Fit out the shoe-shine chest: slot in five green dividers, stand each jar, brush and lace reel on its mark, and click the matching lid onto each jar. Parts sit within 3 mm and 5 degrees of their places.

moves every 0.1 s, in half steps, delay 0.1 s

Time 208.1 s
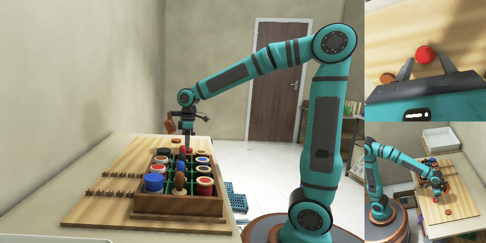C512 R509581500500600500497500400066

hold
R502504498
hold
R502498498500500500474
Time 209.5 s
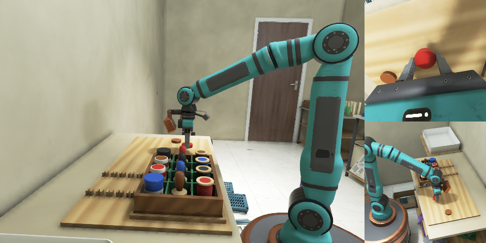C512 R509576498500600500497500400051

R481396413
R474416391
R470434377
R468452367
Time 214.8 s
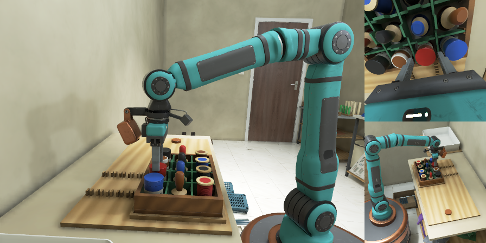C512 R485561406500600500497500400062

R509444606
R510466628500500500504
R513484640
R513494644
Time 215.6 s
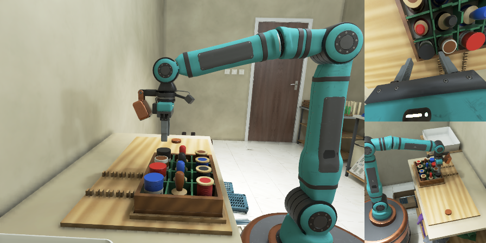C512 R488553445500600499497499400066

R515498648
R513498648
R513500646
R513500646
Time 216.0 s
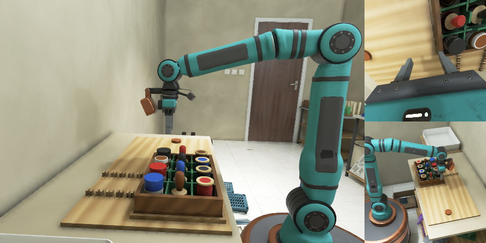C512 R490552471500600499497499400066

R515502646
R513504646
R513508646
R513512644
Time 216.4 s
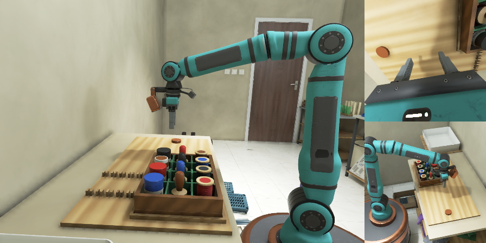C512 R492553491500600499497499400066

R513518644
R513526642
R513538640
R513552634
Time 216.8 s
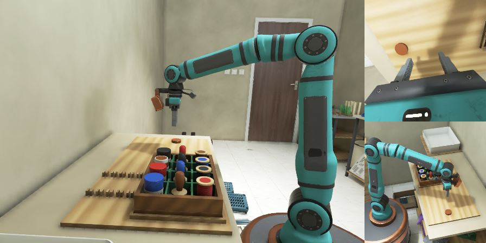C512 R494557517500600499496499400066

R512572620
R509586600
R506586568
R503572540
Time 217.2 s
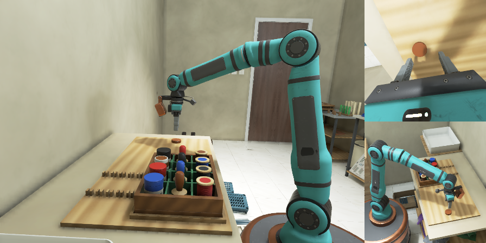C512 R495569534500600499497499400066

R503546516
hold
hold
hold
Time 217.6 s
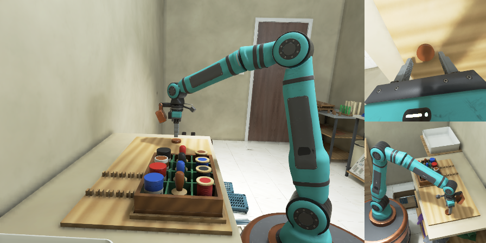C512 R495576537500600500497500400066

hold
hold
hold
R502496496
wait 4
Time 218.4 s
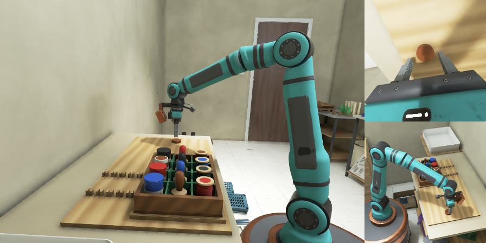C512 R495575536500600500497500400066

R502510498
R500524498
R500540500
R500544500
R502538500
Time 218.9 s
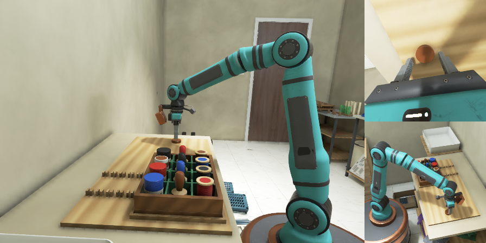C512 R495580536500600500497500400066

R502526498
hold
hold
hold
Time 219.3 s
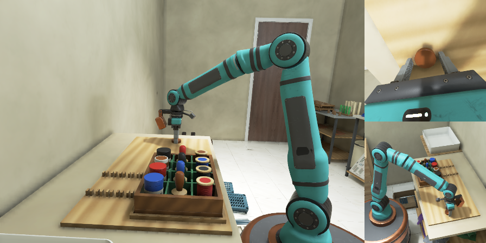C512 R495584536500600500497500400066

R502498498500500500474
hold
hold
hold
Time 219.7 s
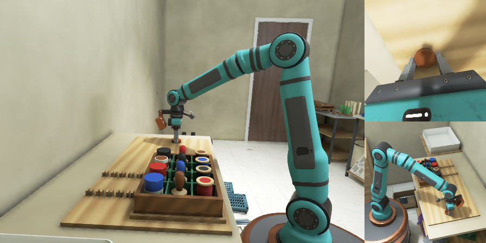C512 R495584536500600500497500400051

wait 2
R502472498
R502444492
R499410474
R498396448
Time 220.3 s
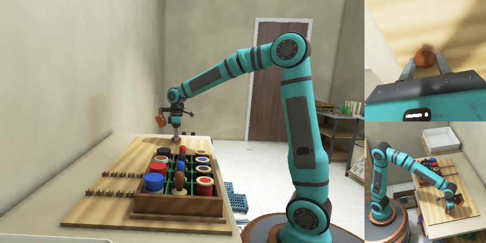C512 R495580536500600500497500400051

R495398418
R494412394
R492432376
R492448366
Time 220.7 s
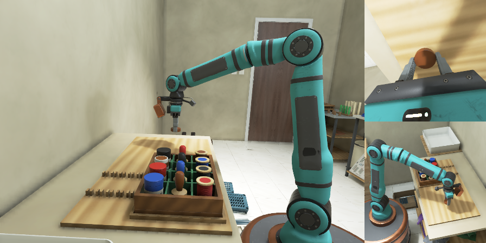C512 R494565523500600500497500400051

R489462360
R491472356
R491480354
R491486354
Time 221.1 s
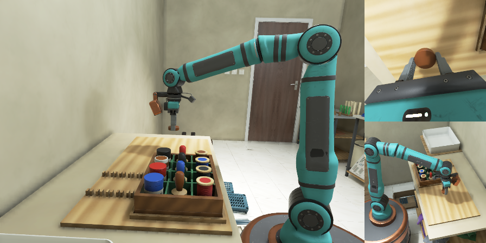C512 R492559501500600500497500400051

R489490354
R489496354
R489498352
R491498352
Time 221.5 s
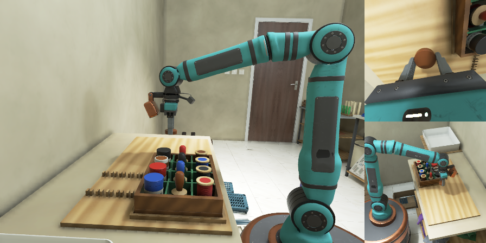C512 R490557475500600500497500400051

R491498352
R491498354
R489498354
R489500354
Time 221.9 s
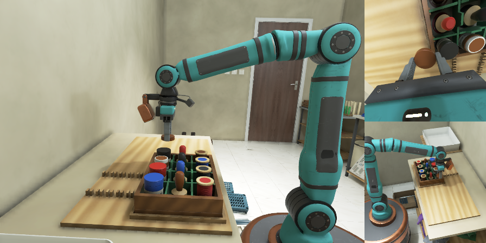C512 R488557452500600501497501400051

R489500354
R489502358
R492506382
R495512414
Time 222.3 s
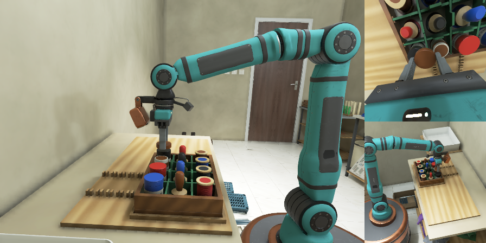C512 R486558429500600501497501400051

R498510452
R499506478
hold
hold
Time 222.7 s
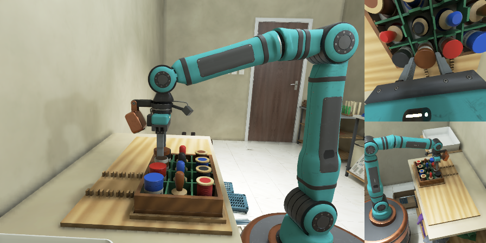C512 R486559423500600500497500400051

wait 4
R502498502
hold
hold
R500508500
R500516500
R500524500
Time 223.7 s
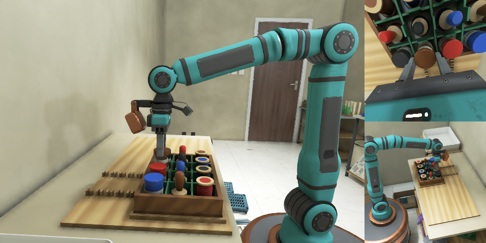C512 R486560423500600500497500400051

R502524500
R502520500
R502518500
R502518500
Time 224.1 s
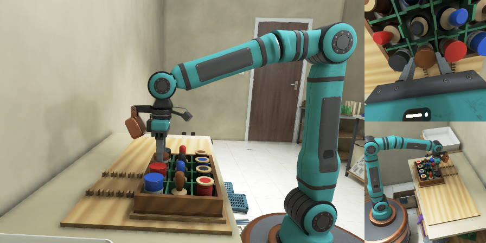C512 R486564423500600500497500400051

R502518502
R502520502
R502522502
R502524500
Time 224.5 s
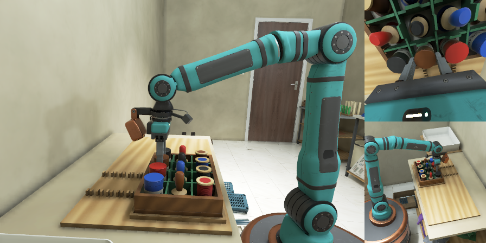C512 R486566423500600500497499400051

hold
hold
hold
hold
R502508502
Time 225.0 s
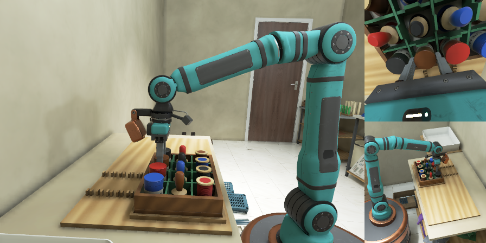C512 R486566423500600500496500400051

R502500502
R502496502
R502492500500500500511
hold
R502492500
hold
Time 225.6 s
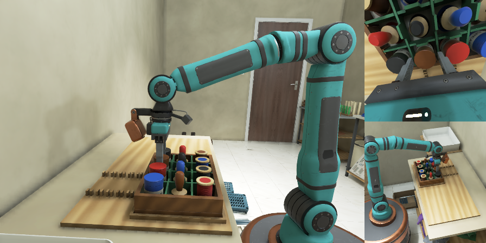C512 R486566423500600500496500400062

R502494502
R502474500
R502450500
R502416500
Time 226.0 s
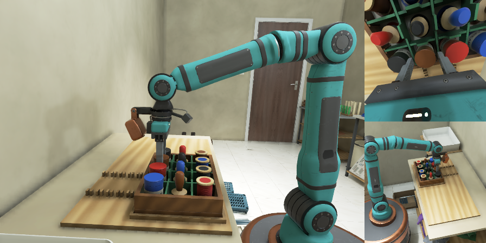C512 R486564423500600500496500400062

R502392500
R502376500
R504372498
R510370494
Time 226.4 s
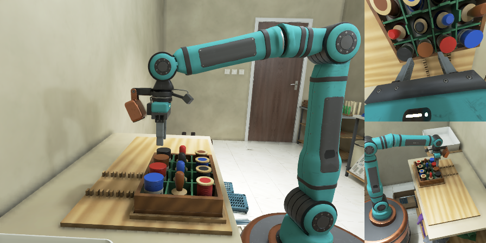C512 R486548423500600500496500400062

R518376487500500500518
R529408479
R537444473
R531478477
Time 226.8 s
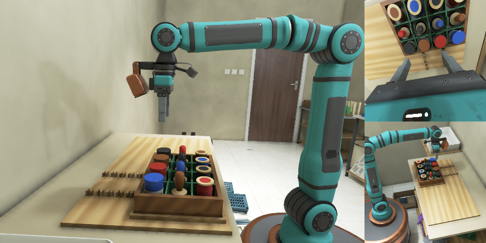C512 R489529420499600500496500400080

R520492485
hold
hold
hold
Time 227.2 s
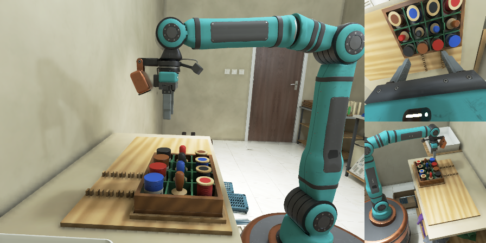C512 R492528418500600500496500400080

hold
hold
hold
hold
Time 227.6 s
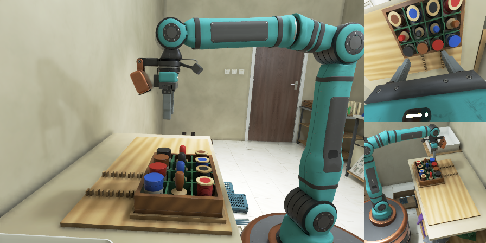C512 R492528418500600500496500400080

hold
hold
hold
hold
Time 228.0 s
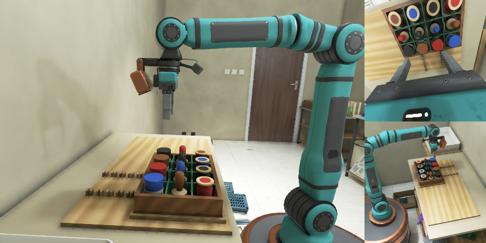C512 R492528418500600500496500400080

done
